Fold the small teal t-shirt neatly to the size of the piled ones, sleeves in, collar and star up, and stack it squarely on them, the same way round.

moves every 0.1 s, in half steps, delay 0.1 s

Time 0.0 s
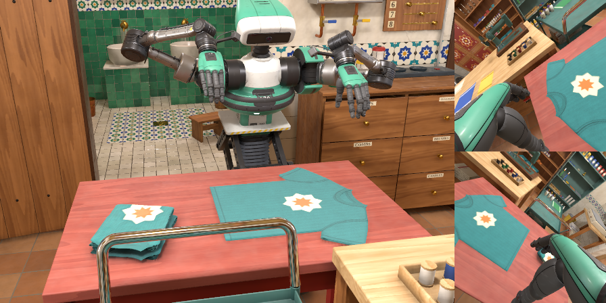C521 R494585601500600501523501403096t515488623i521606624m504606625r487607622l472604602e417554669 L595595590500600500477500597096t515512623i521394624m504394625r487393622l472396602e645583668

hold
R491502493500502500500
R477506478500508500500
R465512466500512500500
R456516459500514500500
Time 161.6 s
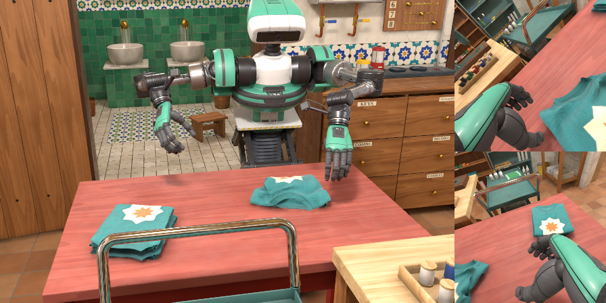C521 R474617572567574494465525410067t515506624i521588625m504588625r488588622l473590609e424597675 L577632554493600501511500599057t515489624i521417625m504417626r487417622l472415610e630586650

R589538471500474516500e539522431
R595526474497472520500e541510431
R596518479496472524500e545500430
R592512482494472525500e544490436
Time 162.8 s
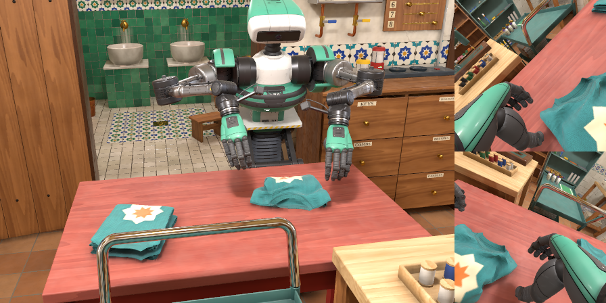C521 R518624561518598507507506400067t515506624i521588625m504588625r488588622l473590609e450588642 L577632554493600501511500599057t515489624i521417625m504417626r487417622l472415610e630586650

R522484491491490521500e525472484
R515484492491494517500e520476489 Le500492500
R511488496494496513500e515482492
R507488497495496509500e511484496
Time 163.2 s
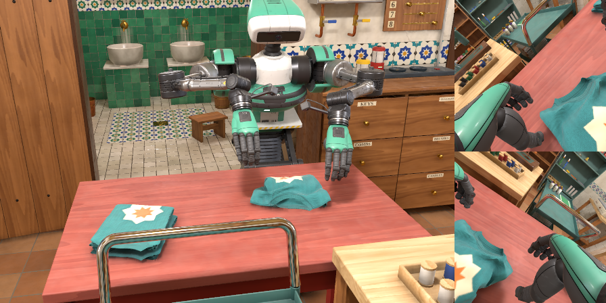C521 R522621558503600501513501401067t515506624i521588625m504588625r488588622l473590609e454583639 L577632554493600501511500599057t515489624i521417625m504417626r487417622l472415610e630585650

hold
R502498500
hold
R500500500
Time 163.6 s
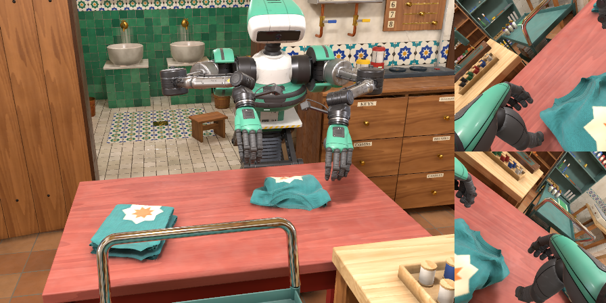C521 R522620558500600500514500401067t515506624i521588625m504588625r488588622l473590609e455582639 L577632555493600501511500599057t515489624i521417625m504417626r487417622l472415610e630585650

hold
R500500500 Lt500501500i500499500m500499500r500499500l500499500
R502510500 L498500500498506498500
R504524501 L496502497499512496500t500503500i500498500m500498500r500498500l500498500
R506536499 L497504495499518496500r500498500
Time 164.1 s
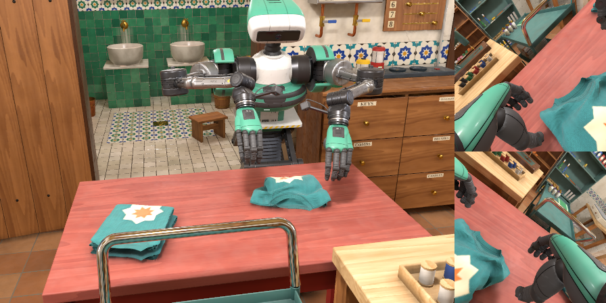C521 R522621558500600500514500401067t515506624i521588625m504588625r488588622l473590609e455582639 L577632554493600501513500599059t515490624i521416625m504416626r487416622l472414610e630585650

R509540497500500502500 L497508493499522496500i500498500m500498500r500497500l500498500
R508546499 L497516493499526494500t500502500i500498500m500498500l500498499
R508550499 L495520493499528494500t500503500i500497500m500497500r500497500l500498499
R504554499 L495524493499528496500
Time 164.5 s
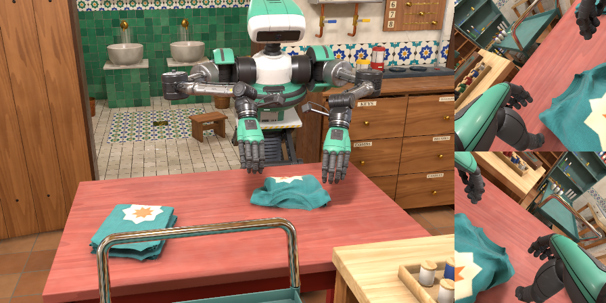C521 R524629558499600500514500401067t515506624i521588625m504588625r488588622l473590609e456585638 L577634553497600501528500596063t515492624i521414625m504414626r487413622l472411609e628587649

R502556498 L495530493498528498500
R502556500e502514498 L497534493498530498500
R504552501 L497536493498530498500
R502546500 L497538493500526500500
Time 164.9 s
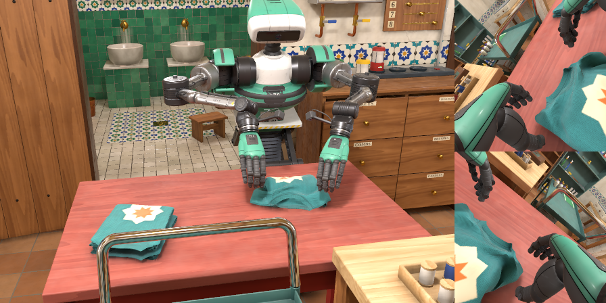C521 R525641558499600500514500401067t515506624i521588625m504588625r488588622l473590609e457590638 L576640552500600500547500588068t515494624i521412625m504412626r487411622l473413610e625591648

R502544500 L495542495500524500500
R500538500 L499542496500520500500
R500532500 L499538496500516500500
R500516500 L500524498500510500500
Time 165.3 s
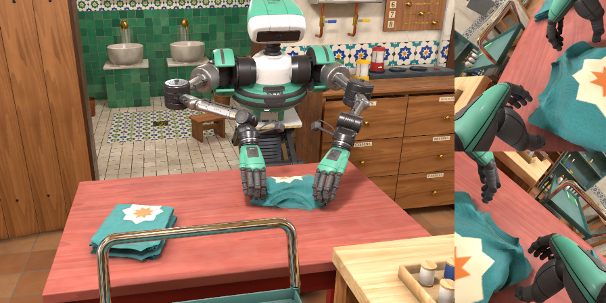C521 R525650558500600500514500401067t515506624i521588625m504588625r488588622l473590609e457593638 L575649550500600500562500579068t515494624i521412625m504412626r487411622l473413610e619597647

L500508500
hold
hold
hold
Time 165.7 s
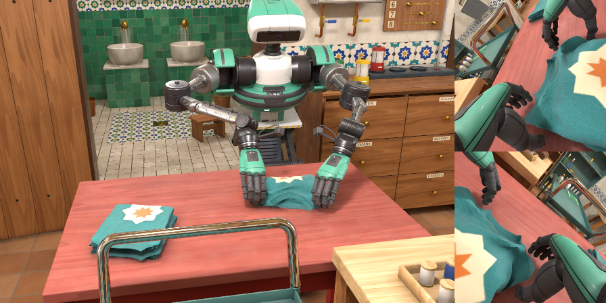C521 R525652557500600500514500401067t515506624i521588625m504588625r488588622l473590609e457594638 L575652550500600500565500576068t515494624i521412625m504412626r487411622l473413610e617598647

R500500500
R500502500t500501500i500499500m500499500r500499500l500499500 L500502500t501497500i500501500m500501500r500501500l500497499
R500508500 L500504500t501493500i500504500m500502500
R502512500t500503500i500498500r500498500l500498500 L498508500t500498500i500501500m500501500r500503500l499498499
R502514498t501508500i500495500m500498500 L498510500t500493500i500504500m500503500r500502500l499499499
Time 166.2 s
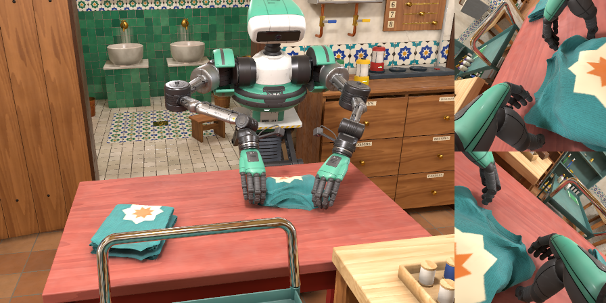C521 R525654557500600500514500401066t515506624i521587625m504587625r488588622l473589609e458595638 L575653550500600500565500576062t515490624i521414625m504413626r487412622l473413610e616598647

R500510498t500503500i500498500m500499500r500496500l500497500 L498510500t500502500i499500500m500501500l499498499
Rt500499500i500501500m500499500r500499500l499500500 Li499500500
R500500502i500502500l500501500 Li500499500
hold
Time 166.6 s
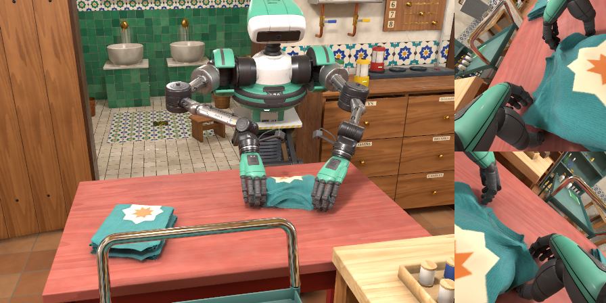C521 R525655557500600500514500401060t515510624i521584625m504586625r488585622l473587609e458595638 L575654550500600500565500576061t515490625i520415625m504415626r487414622l473415610e616599647

Rt500502500i500499500r500496500l500496500 Lt500498500i501501500m500501500r500503500l499500499
Rt500508500i500495500m500498500r500494500l500494500 Lt500490500i500505500m500503500l499500499
Rt500502500i500497500r500499500l500498500 Lt500497500i500501500m500501500l499498499
Rt500505500i500497500m500498500r500497500l500497500 Lt500489499i500506500m500504499l499497498
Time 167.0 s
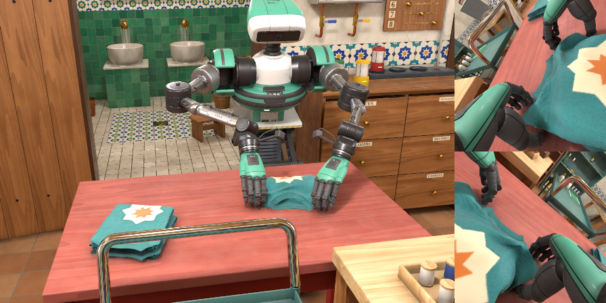C521 R525655557500600500514500401059t515511624i521584625m504585625r488582622l472584609e458595638 L575654550500600500565500576058t515489625i521416625m504415626r487416622l473418611e616599647

Rt501513499i499493500m500495500r500496500l500496500 Lt500501500i500502500m500503500r500502500l499494498
Rt501523496i499488499m500493499 Lt500497500i500503500m500502500r500503500l499499498
Rt502529493i499483498m500490499r500495500l500496500 Lt500490499i500506500m500504500r500508500l499505498
Rt501519495i500487498m500490499r500493500l500493500 Lt500499500i500503500m500504500r500504500l500498498
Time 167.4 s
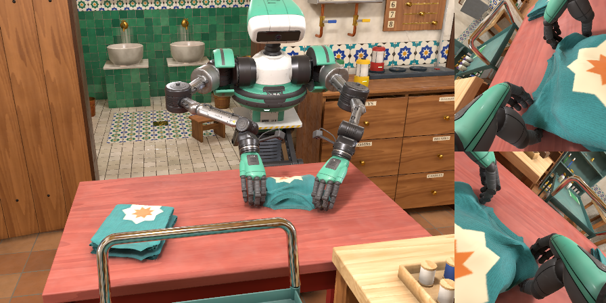C521 R525655557500600500514500401031t516529622i520573625m504579625r488578622l472579609e458595638 L575654550500600500565500576049t515483624i521421626m504419625r487419622l473417611e616599647

Rt500505499i500493499r500492500l500492500 Lt500495499i500504499r500507500l500501499
Rt499495503m500495500r500491500l500491500 Lt501491498i500507499m500505499r500506500l500505500
Rt499493503i500501501r500495500l500495500 Lt501486497i500508499l500510500
Rt499489503i500505501m500501501r500501500l500501500 Lm500504499r500503500
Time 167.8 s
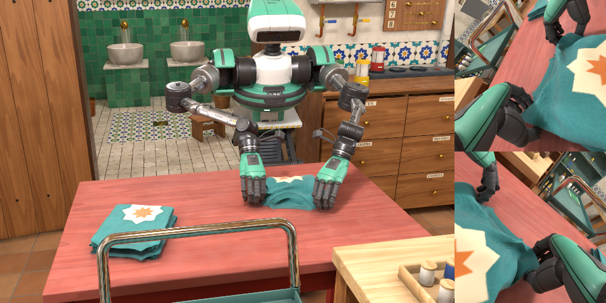C521 R525655557500600500514500401012t516540620i520563623m504570624r488569622l472571609e458595638 L575654550500600500565500576036t515476623i521426625m504424625r487426622l473420609e616599647

Rt499485503i501509502m500504501r500507500l500506500 Lt500496500m500503500r500503500l500505500
Rt499485502i501509501m500505501r500507500l500507500 Lt499502501r500504500l500504500
Rt500490501l500505500 Lt499504502
Lt499504501r500503500l500503500
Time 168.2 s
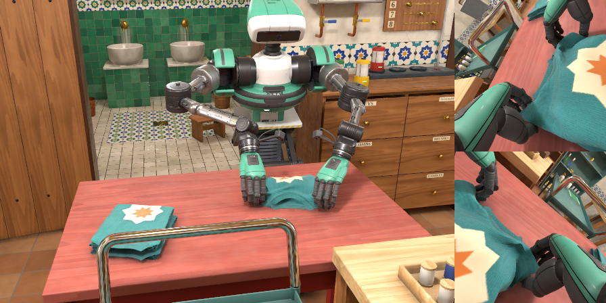C521 R525655557500600500514500401035t515522624i521573625m504573625r488573622l472575609e458595638 L575654550500600500565500576023t516468622i521432624m504428624r487431622l472430609e616599647

Lt500503501i500500501r500502500
Lt500503501i500499501l500502500
Rt500502500r500496500l500496500 L500498502
Rt500508499i499497499m500498499r500495500l500494500 Lt500503501i500499500m500500501r500498500l500498500
Rt500502500i500498500m500498500r500498500l500498500 Lt500504500i500498500r500495500l500495500
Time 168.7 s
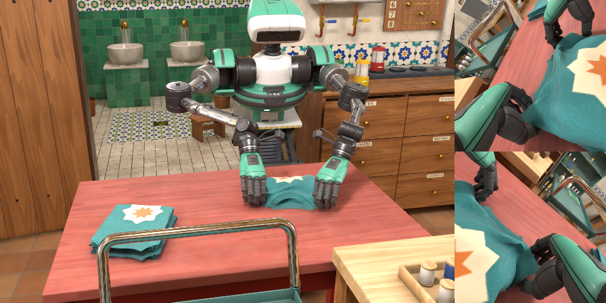C521 R525655557500600500514500401038t515521624i521574625m504574625r488572622l472574609e458595638 L575654550500600500565500576028t515473624i521431625m504428624r487434622l472432609e616599647

Rt500504500i500498500m500498500r500497500l500497500 Lt500504500i500498500r500495500l500494500
Rt501510498i500494500m500497500 Lt500503500
Rt501514497i500493499m500496499r500497500l500497500 Li500499500
Rt502522493i499488497m500493498r500497500l500497500 Lt500498500i500501500m500501500r500504500l500505500
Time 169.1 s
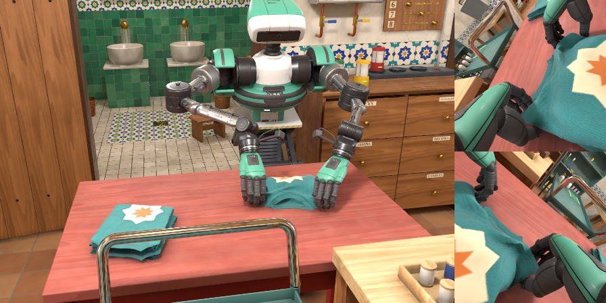C521 R525655557500600500514500401025t516530623i521569625m504571625r488568622l472571609e458595638 L575654550500600500565500576033t515477624i521429625m504428625r487429622l472426609e616599647

Rt502519494i499489497m500492498r500496500l500496500 Lt501491498i500504499m500502499r500506500l500506500
Rt501508498i500494499m500495499r500496500l500496500 Lt500498500i500501500m500501500r500503500l500503500
Rt499497502i500499501m500498501r500496500l500496500 Lt500492498i500504499m500503499r500503500l500503500
Rm500499501r500496500l500496500 Lt501484495i500509498m500505499
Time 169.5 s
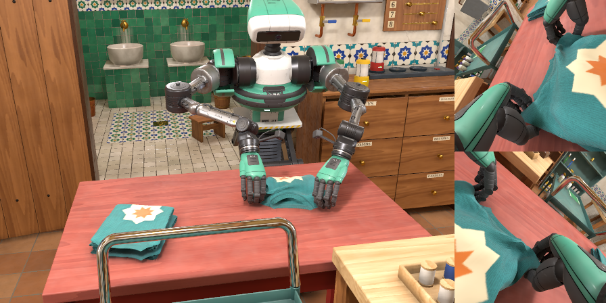C521 R525655557500600500514500401003t517545619i520562623m504563623r488565622l472567609e458595638 L575654550500600500565500576026t516472623i521431625m504430625r487433622l472431609e616599647

Rt499495502 Lt503473490i499515496m500508498
Rt500502500i500496499m500497500r500497500l501497500 Lt503478491i499513496m500507498r500502500l500502500
Rt500504499 Lt502486494i500510497m500506498r500503500l500503500
Rt501512496i500492498m500495499r500498500l500498500 Lt501488495i500511497m500505499r500504500l500503500
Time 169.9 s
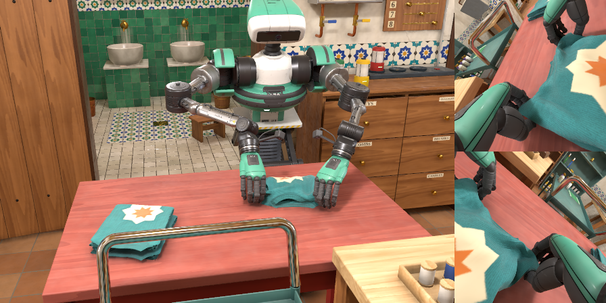C521 R525655557500600500514500401006t516540621i520560624m504562624r488560622l472563609e458595638 L575654550500600500565500576003t517456619i520439623m504437623r487435622l472433609e616599647

Rt502517492i500489496m500494498l500498500 Lt501487495l500503500
Rt502518492i500488496m500494498r500498500 Lt501486494i499513496m500504499r500503500l500503500
Rt502519491i499487496m500494498l500498500 Li499514496m501505499l500503500
Rr500498500 Lt502485493r500502500
Rt502520491i499486495m501494498r500498500l500498500 Li500515495m500505499r500502500l500502500
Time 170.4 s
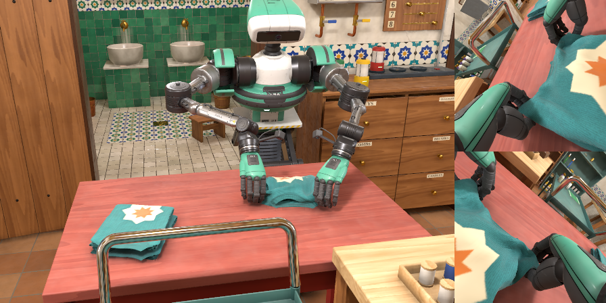C521 R525655557500600500514500401001t516543621i520559625m504558624r488557622l472559609e458595638 L575654550500600500565500576001t517455620i521438625m505441623r487441622l472439609e616599647

Rt503521490i500485495m501493498r500498500l500498500 Lt502483493i500516495m500505499r500502500l500502500
Lr500502500
Ri500484494r500498500l500498500 Lm500506498r500502500l500502500
Rt502522489m500492497 Lt501481491i498518493m500507497r500502500l500502500
Ri499484494 Lr500502500
Ll501502500
R500490502500498500500r500499500l500499500 L502490502
R502480502t503523489i500483494 L502478502498500500500
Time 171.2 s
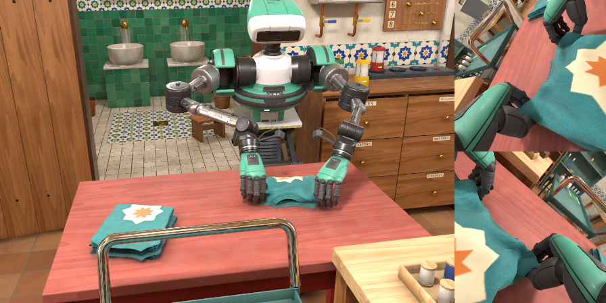C521 R525655557500600500514500401000t516543622i520559625m504557625r488554622l472556609e458595638 L575654550500600500565500576000t517455621i521438626m504442624r487445622l472443609e616599647

R502468502498498500500 L503470505496498499500
R504464503496498499500m501492497 L503466507
R504462503496498501500t502524488r500499500l500499500 L505464509498498502500e530480505
R504460503498498502500i498483493e496480501 L503460509498498502500
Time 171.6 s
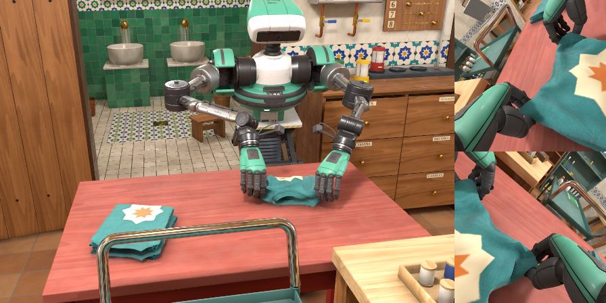C521 R526649558500600498516498401000t517543622i522559626m504557625r488553622l472555609e457593638 L575648551500600498564501576000t517455621i521438626m504442624r487445622l473444609e622596648

R504458503498498502500m500491496e496478501 L505458509496496501500
R506452503496496499500e493478503 L505452509496496501500
R505452505496496499500 L506452511496496501500
R504450503496496501500 L507450509496496501500
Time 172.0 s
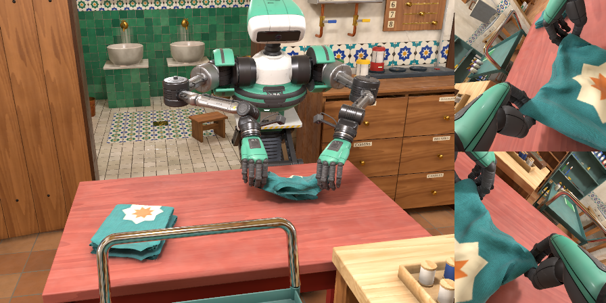C521 R527640558499600496518496402000t516543622i521559626m504557625r488552622l472554609e456589638 L576639552500600495562504578000t517455621i521438626m504442624r487445622l473444609e628592649

R506448503496494501500 L506448511496496499500
R508446503494494499500 L508446513494494499500
R507444505494494499500 L510442514494494501500
R507442505492494501500 L510442516494494501500
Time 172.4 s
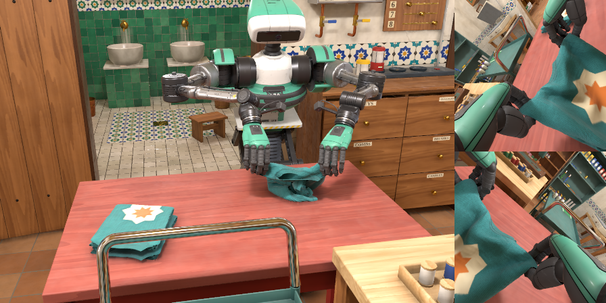C521 R528631558499600493521493403000t517543622i521559626m503557625r488552622l472554609e455587639 L578630554500600492560506580000t517455621i521438626m504442624r487445622l473444609e632589651

R510440504492492501500 L510440516494494501500
R510438504492492501500e500472502 L512440516492492499500
R510438504494492501500 L512438516492492501500
R510438504492494501500 L512436516492492501500r500501500
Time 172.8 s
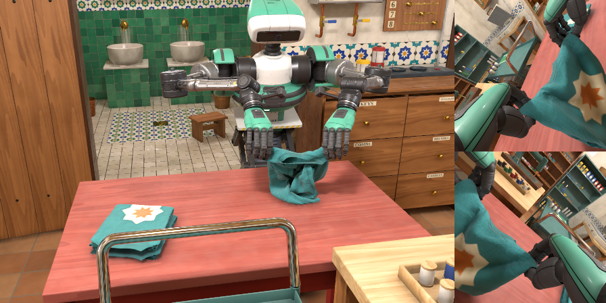C521 R530617559499599486527487405000t517543622i521559626m503557625r488552622l472554609e455581639 L580616557500599486555512582000t517455621i521438626m504442624r487445622l473444609e639583655

R510436504492494499500 L512436514494494501500e518470513
R510436502492494499500 L510436512494494499500
R510436502494494499500 L508436511494494499500
R508434499492494499500 L509434509492496499500
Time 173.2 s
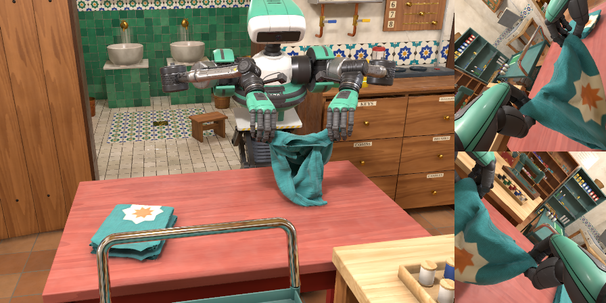C521 R532604559500598481531482407000t517543622i521559626m503557625r488552622l472554609e456578639 L582603560501598481551516584000t517455621i521438626m504442624r487446622l473444609e642577657

R508434499492494499500e508472501 L509436507492496499500m501507498
R508436499492496501500 L507436505492496499500
R509436497494496501500 L507436505494496501500i499519493
R509442495494496499500 L508440503494496499500t502481491
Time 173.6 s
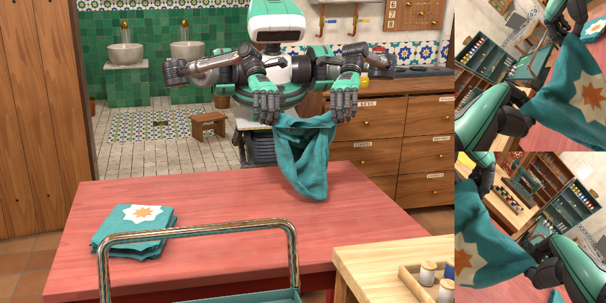C521 R534592558501597476534477409000t517543622i521559626m503557625r488552622l472554609e457573639 L584591561502597476549520585000t517455621i521438626m504442625r487446622l473444609e643573659

R509440493494496499500 L508440499494496499500
R507440493494496499500 L508440499494496499500
R507442493494496499500 L508442499494496499500t502480490i499520493r500501500l500501500
R507442493492498499500 L509444497494496499500m500508496
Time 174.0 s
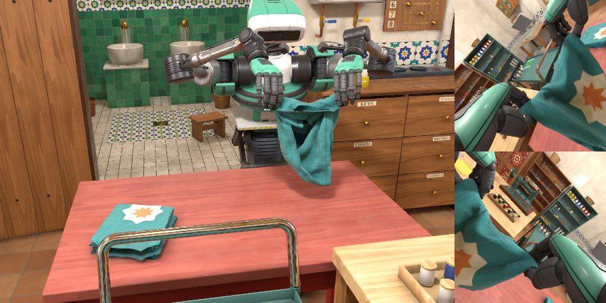C521 R536578556502596472537473411000t517543622i521559626m503557625r488552622l472554609e461569638 L586577561503596472547524585000t517454621i521438626m504442625r487446622l473444609e641568659

R507448493494498499500i499482493 L507446497494498499500
R505448491494498499500e516476500 L507448495494498499500e494488499
R507450491494498499500e518472501 L505450495494498499500e487472504
R507452491494498499500t502524488 L507454495496498499500e487472504
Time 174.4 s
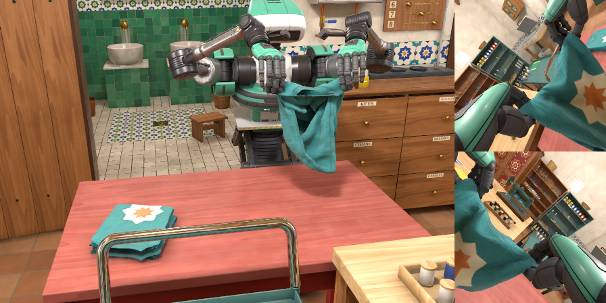C521 R537568554503595468538469413000t517543622i522559626m503557625r488552622l472554609e465564638 L588567559504595468545527585000t517455621i520438626m504443625r487447622l473445609e639564659

R505454493494498499500 L505450497494498499500m501507497
R503460492 L505460497496498499500
R505462493496498499500 L505460493496498499500
R505464493496498499500 L505464493i500521492
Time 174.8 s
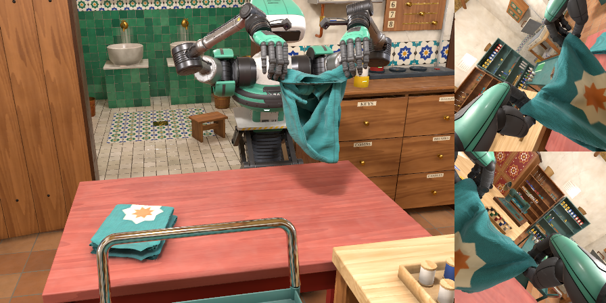C521 R538559552504594465539467414000t517543622i522559626m503557625r488552622l472554609e469561638 L589557558505594465544529585000t517455621i520438626m504443625r487447622l473445609e635559659

R505468493496500499500 L503468494496500499500
R503470494496500499500 L503470496
R503480496 L502480498t501480490l500501500
L502490500498498500500r500501500
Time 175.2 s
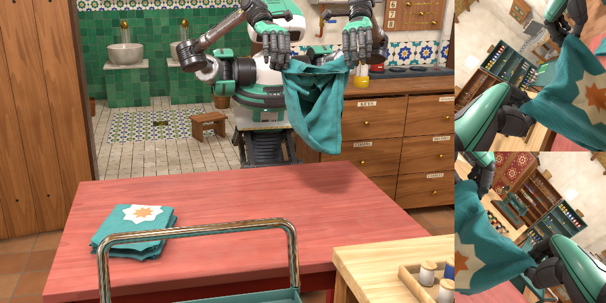C521 R539552550504593463540464415000t517543622i522559626m503557625r488552622l472554609e472558638 L590551557505593463544531584000t517453621i524439626m505448622r487447622l473445609e632557658

R500498500
L500500500m500502500
hold
hold
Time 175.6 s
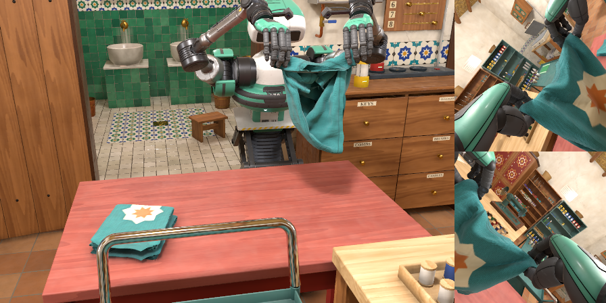C521 R539552550505593463540464416000t517543622i522559626m503557625r488552622l472554609e472558638 L590551557505593463543532584000t515452620i524439626m505449622r487448622l473446609e632557658

R500498502 Lt504481491m500502499
Lr500501500l500501500
Li496521492
Lm500502499
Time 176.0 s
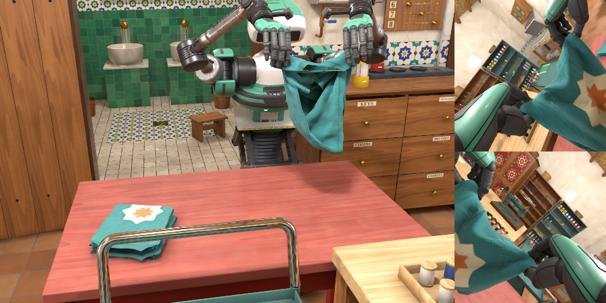C521 R539552550505593463540464416000t517543622i522559626m503557625r488552622l472554609e472558638 L590551557505593463543532584000t515452621i524439626m504449623r487448622l473446609e632557658

Lt504481490l500501500
Li497522492m500503499r500501500
hold
Lt504480490
Li497523491
Ll500501500
Lt505480489
hold
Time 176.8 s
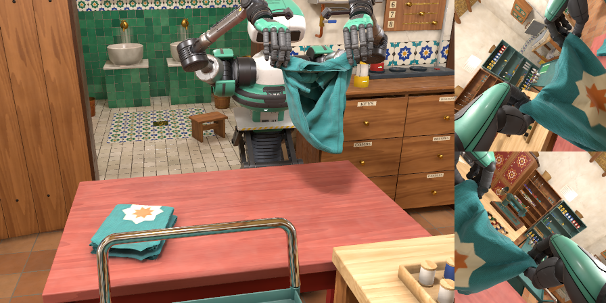C521 R539552550505593463540464416000t517543622i522559626m503557625r488552622l472554609e472558638 L590551557505593463543532584000t513452621i519438627m504449623r487450622l473448609e632557658

hold
hold
hold
hold
